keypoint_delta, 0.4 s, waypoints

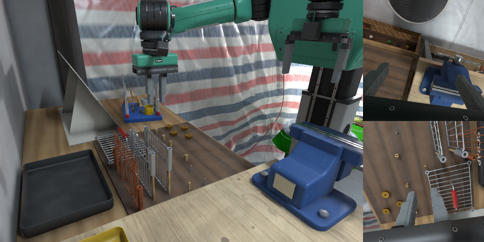R -66 194 616, 0 100 0, -89 0 -46, 24. L 313 105 567, 0 100 0, 59 0 -81, 110. Base. Camera 387, 1 39 92, 100 -2 0

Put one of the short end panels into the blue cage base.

R514520389497500501500500497 L501500499499500500499500500 B500500500
